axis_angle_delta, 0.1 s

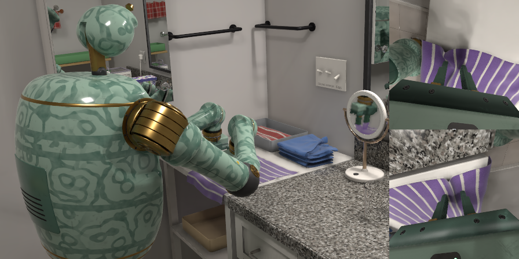R 530 10 876, 7 31 -95, -98 21 0, 30. L 564 156 875, 3 13 -99, 98 -21 0, 31. Base. Camera -544 -1085 1508, 62 74 -28, 75 -66 -7

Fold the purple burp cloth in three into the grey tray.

right position: 0.0 0.0 -0.2; rotation: -0.55 0.84 0.00 0.1; gripper: 3.0
left position: 0.0 0.0 -0.2; rotation: 0.87 0.48 -0.11 0.1; gripper: 2.8
